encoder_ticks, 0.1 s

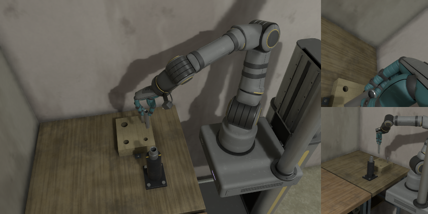R joints 126 28 147 120 -48 65 64, 401 -7 1071, 0 0 -100, 87 -50 0, 10, tips 12 26 105, 18 48 106, 3 48 105. Torso joints 491. Camera 448 609 1724, -11 -69 -71, -99 17 -1
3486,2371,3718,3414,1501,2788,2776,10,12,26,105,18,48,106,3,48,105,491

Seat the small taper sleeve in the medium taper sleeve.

3405,2310,3728,3347,1498,2908,2934,0,13,37,102,17,39,103,3,44,103,492
